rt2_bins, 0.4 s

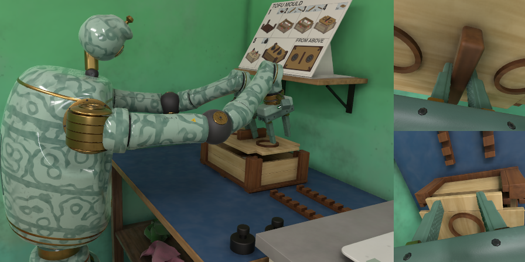R 697 -68 1009, 29 5 -96, -94 -17 -29, 50. L 688 120 972, 34 6 -94, -18 98 -1, 22. Base. Camera 91 -1130 1307, 28 93 -23, 96 -29 2

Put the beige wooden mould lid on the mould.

0 128 128 128 128 128 128 139 130 130 125 128 128 126 255 128 128 128
